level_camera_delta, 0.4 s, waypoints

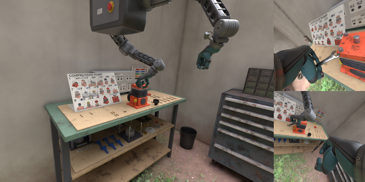R 360 43 741, -1 100 0, -6 0 100, 7, tips 17 31 106, 18 62 107, 7 44 74, -10 40 66. L 49 228 1004, -6 100 1, 100 6 6, 2, tips 18 -34 106, 19 -57 107, 7 -45 62, -10 -43 55. Base. Camera 425, 2 24 97, 100 -6 0

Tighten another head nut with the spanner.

R500500500500500500499t500500500i500500500m500500499r500500500 L500481500500500500498t500493496i502507496m500500500r500500500 B500500500
